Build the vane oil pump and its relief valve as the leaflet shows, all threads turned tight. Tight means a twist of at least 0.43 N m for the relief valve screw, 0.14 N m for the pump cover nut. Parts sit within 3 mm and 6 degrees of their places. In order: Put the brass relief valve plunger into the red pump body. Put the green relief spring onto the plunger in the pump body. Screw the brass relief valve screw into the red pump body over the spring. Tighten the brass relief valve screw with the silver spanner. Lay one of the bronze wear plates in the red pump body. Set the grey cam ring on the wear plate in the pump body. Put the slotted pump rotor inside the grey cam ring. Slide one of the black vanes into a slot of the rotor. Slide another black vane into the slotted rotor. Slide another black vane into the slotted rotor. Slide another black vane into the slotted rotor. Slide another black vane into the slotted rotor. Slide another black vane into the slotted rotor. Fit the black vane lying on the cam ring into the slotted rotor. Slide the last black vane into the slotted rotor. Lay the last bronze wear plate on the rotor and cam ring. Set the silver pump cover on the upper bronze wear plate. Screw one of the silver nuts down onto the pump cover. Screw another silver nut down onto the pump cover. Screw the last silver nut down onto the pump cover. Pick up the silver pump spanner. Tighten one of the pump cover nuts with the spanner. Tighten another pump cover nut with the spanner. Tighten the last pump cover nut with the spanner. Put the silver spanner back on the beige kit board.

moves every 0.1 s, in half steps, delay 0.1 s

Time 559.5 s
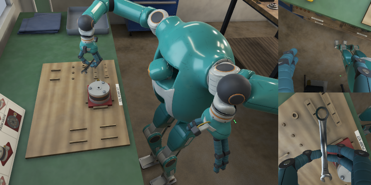C545 R453677476502600499598498482008t500486629i512511630m488511630e470623548 L560641337500600500457500590126t500575645i512426647m488426647e634595335

R542498495500436498500
R533510494500452500500
R522522496500472500500
R510534498500488498500
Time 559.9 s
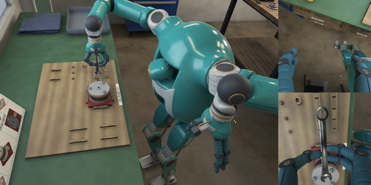C545 R461678474502600500598498522008t500486629i512511630m488511630e469625548 L560641337500600500457500590126t500575645i512426647m488426647e634595335

R502538500
R500526500500500500500
hold
hold
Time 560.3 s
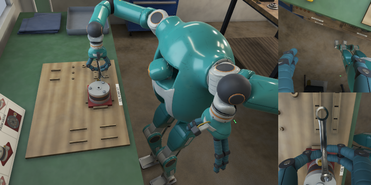C545 R461684474503600500597497525008t500486629i512511630m488511630e469627548 L560641337500600500457500590126t500575645i512426647m488426647e634595335

R500500500
R500502500
R502508498502500498500
R503512493501498496500
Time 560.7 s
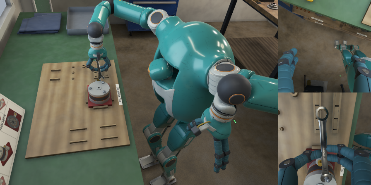C545 R462685474503600500597497525008t500486629i512511630m488511630e469628548 L560641337500600500457500590126t500575645i512426647m488426647e634595335

R504510489
R506504489
R506500489
R506500489
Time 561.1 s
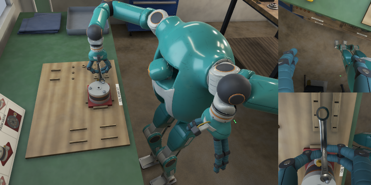C545 R463686472505600500597495526008t500486629i512511630m488511630e468630546 L560641337500600500457500590126t500575645i512426647m488426647e634595335

R505500493
hold
hold
R501500496
R505500491500502500500
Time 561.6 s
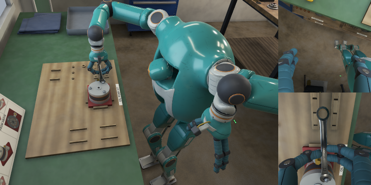C545 R463686471505600500597495526008t500486629i512511630m488511630e467630545 L560641337500600500457500590126t500575645i512426647m488426647e634595335

R513500496500516500500
R521498502500530500500
R525498504500536500500
R527500501500538500500
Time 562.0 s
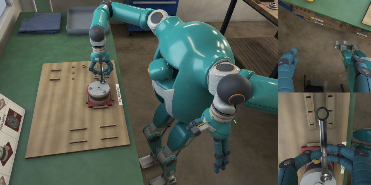C545 R466686470505600500599496511008t500486629i512511630m488511630e467630545 L560641337500600500457500590126t500575645i512426647m488426647e634595335

R524500500500538500500e501492504
R526500499500538498500
R526498498500536498500
R524498496500534500500
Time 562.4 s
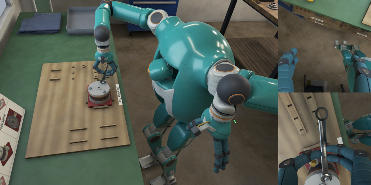C545 R472686470505600498598495483008t500486629i512511630m488511630e468630546 L560641337500600500457500590126t500575645i512426647m488426647e634595335

R516500497500522500500
hold
hold
hold
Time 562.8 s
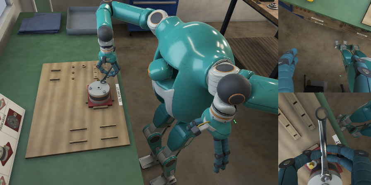C545 R474686470504600498595495470008t500486629i512511630m488511630e467630545 L560641337500600500457500590126t500575645i512426647m488426647e634595335

R508500499500508500500
R511500496500516500500
R513498496500520500500
R513498496500520500500
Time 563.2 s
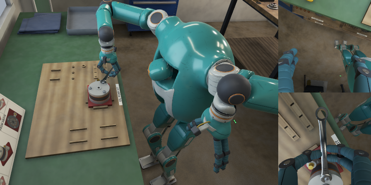C545 R476687469504600497593495463008t500486629i512511630m488511630e467630545 L560641337500600500457500590126t500575645i512426647m488426647e634595335

R510500496500512500500
R506500499
hold
hold
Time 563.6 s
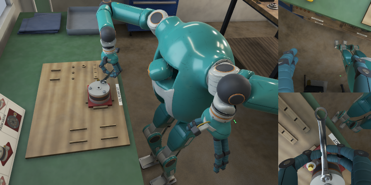C545 R477686469504600497589495456008t500486629i512511630m488511630e467631544 L560641337500600500457500590126t500575645i512426647m488426647e634595335

R508500497500508500500
R513500494500516500500
R515498493500520500500
R513498494500520498500
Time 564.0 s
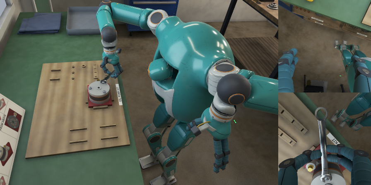C545 R479686468503600497585495447008t500486630i512511630m488511630e466631543 L560641337500600500457500590126t500575645i512426647m488426647e634595335

R509500494
R506500497500504500500
hold
Rt500510494i500493496m500491494
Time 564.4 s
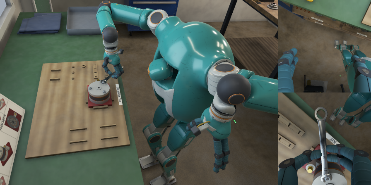C545 R480686467504600497581495442008t500486630i512511630m488511630e466632543 L560641337500600500457500590126t500575645i512426647m488426647e634595335

R504500499500500500500
R509500494500510500500
R513500492500520500500
R511498492500516500500
hold
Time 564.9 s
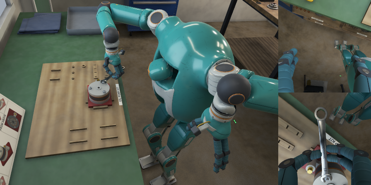C545 R481686466503600496576495435008t500486629i512511630m488511630e465632541 L560641337500600500457500590126t500575645i512426647m488426647e634595335

hold
hold
R498500502500490500500
R493500507500482500500
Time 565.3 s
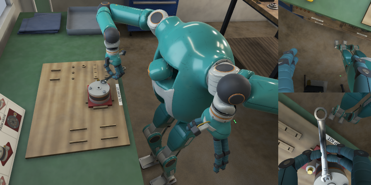C545 R481686466503600496576495436008t500486629i512511630m488511630e465632541 L560641337500600500457500590126t500575645i512426647m488426647e634595335

R495500505500486500500
hold
hold
R502498510
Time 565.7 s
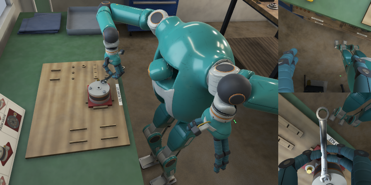C545 R480687467504600497580495441008t500486629i512511630m488511630e466632542 L560641337500600500457500590126t500575645i512426647m488426647e634595335

R505498517
R508494521
R507488519
R504464511
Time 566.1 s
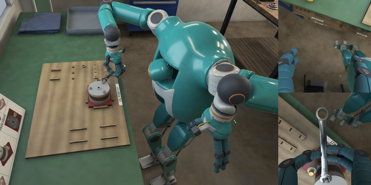C545 R482685471504600497580495441008t500486629i512511630m488511630e468629546 L560641337500600500457500590126t500575645i512426647m488426647e634595335

R500446498500504500500
R490454479500526500500
R483474462500552500500
R479490451500566498500
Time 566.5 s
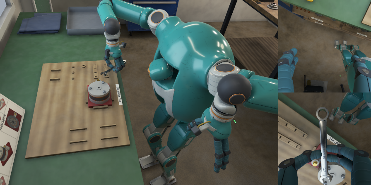C545 R480676467503600496568495426008t500486629i512511630m488511630e466626542 L560641337500600500457500590126t500575645i512426647m488426647e634595335

R476496445500568500500
R476500445500570500500
R478500445500570500500
R476500445500570500500
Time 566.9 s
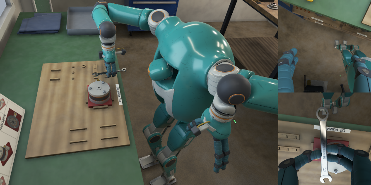C545 R475676455501600495523495403008t500486629i512511630m488511630e460629531 L560641337500600500457500590126t500575645i512426647m488426647e634595335

R476500443500570500500
R476500445500568500500
R479498447500568500500
R479498447498570500500
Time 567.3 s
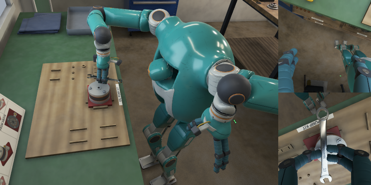C545 R470676444499600495473495404008t500486629i512511630m488511630e456631518 L560641337500600500457500590126t500575645i512426647m488426647e634595335

R478500445498570500500i500492496m500492496
R476500445500568500500
R476500445500568500500
R476498443500570500500
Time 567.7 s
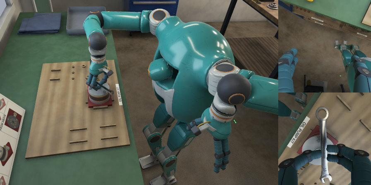C545 R465676432497600496429495430008t500486629i512511630m488511630e455632506 L560641337500600500457500590126t500575645i512426647m488426647e634595335

R478500445500570500500e498494443
R479500447500570500500
R479504451500566502500
R483512460500550502500
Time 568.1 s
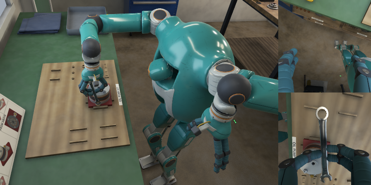C545 R460677420496600498404496474008t500486629i512511630m488511630e455631494 L560641337500600500457500590126t500575645i512426647m488426647e634595335

R489522473498532500500
R494534487498516500500
R499540496
R500526500
